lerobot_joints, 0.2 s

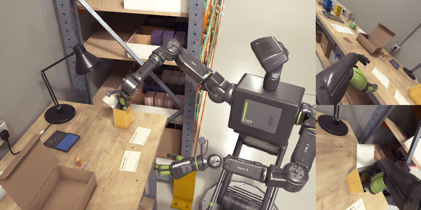R joints 6 121 -23 95 88 -92 122, 277 -648 115, 0 0 -100, -57 -82 0, 19, tips 16 23 124, 16 70 126, 6 45 63, -10 43 56, -22 41 51. L joints 76 0 -86 81 33 -24 121, 482 -294 99, -20 -91 -36, -98 21 -1, 73, tips 15 -3 125, 24 -90 126, 7 -91 125, -10 -40 66, -21 -39 59. Torso joints 370. Camera 1252 143 1045, -69 -41 -59, -51 86 -1
{"right_j1.pos": 5.5, "right_j2.pos": 121.1, "right_j3.pos": -22.9, "right_j4.pos": 94.7, "right_j5.pos": 88.3, "right_j6.pos": -91.9, "right_j7.pos": 121.5, "right_grip.pos": 20, "right_thumb_x.pos": 15.9, "right_thumb_y.pos": 23.4, "right_thumb_z.pos": 124.4, "right_index_x.pos": 16.4, "right_index_y.pos": 69.5, "right_index_z.pos": 125.5, "right_middle_x.pos": 6.3, "right_middle_y.pos": 45.2, "right_middle_z.pos": 62.9, "right_ring_x.pos": -10.3, "right_ring_y.pos": 42.9, "right_ring_z.pos": 55.9, "right_little_x.pos": -21.9, "right_little_y.pos": 41.3, "right_little_z.pos": 50.8, "left_j1.pos": 75.8, "left_j2.pos": 0.0, "left_j3.pos": -85.8, "left_j4.pos": 80.8, "left_j5.pos": 33.3, "left_j6.pos": -24.4, "left_j7.pos": 121.0, "left_grip.pos": 76, "left_thumb_x.pos": 15.2, "left_thumb_y.pos": -2.9, "left_thumb_z.pos": 124.6, "left_index_x.pos": 24.0, "left_index_y.pos": -90.4, "left_index_z.pos": 125.5, "left_middle_x.pos": 6.6, "left_middle_y.pos": -90.5, "left_middle_z.pos": 125.5, "left_ring_x.pos": -10.1, "left_ring_y.pos": -40.0, "left_ring_z.pos": 66.0, "left_little_x.pos": -21.2, "left_little_y.pos": -39.4, "left_little_z.pos": 59.4, "t1.pos": 369.9}

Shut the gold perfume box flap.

{"right_j1.pos": 5.9, "right_j2.pos": 121.8, "right_j3.pos": -22.3, "right_j4.pos": 94.2, "right_j5.pos": 88.9, "right_j6.pos": -92.7, "right_j7.pos": 120.5, "right_grip.pos": 21, "right_thumb_x.pos": 15.7, "right_thumb_y.pos": 22.6, "right_thumb_z.pos": 124.4, "right_index_x.pos": 16.4, "right_index_y.pos": 69.3, "right_index_z.pos": 125.5, "right_middle_x.pos": 6.3, "right_middle_y.pos": 45.3, "right_middle_z.pos": 62.9, "right_ring_x.pos": -10.7, "right_ring_y.pos": 42.4, "right_ring_z.pos": 55.7, "right_little_x.pos": -21.3, "right_little_y.pos": 40.8, "right_little_z.pos": 51.0, "left_j1.pos": 75.8, "left_j2.pos": 0.0, "left_j3.pos": -85.8, "left_j4.pos": 80.8, "left_j5.pos": 33.3, "left_j6.pos": -24.4, "left_j7.pos": 121.0, "left_grip.pos": 76, "left_thumb_x.pos": 15.3, "left_thumb_y.pos": -3.0, "left_thumb_z.pos": 124.6, "left_index_x.pos": 24.3, "left_index_y.pos": -91.3, "left_index_z.pos": 125.5, "left_middle_x.pos": 7.0, "left_middle_y.pos": -91.2, "left_middle_z.pos": 125.3, "left_ring_x.pos": -10.2, "left_ring_y.pos": -39.9, "left_ring_z.pos": 66.0, "left_little_x.pos": -21.0, "left_little_y.pos": -39.7, "left_little_z.pos": 59.2, "t1.pos": 370.0}
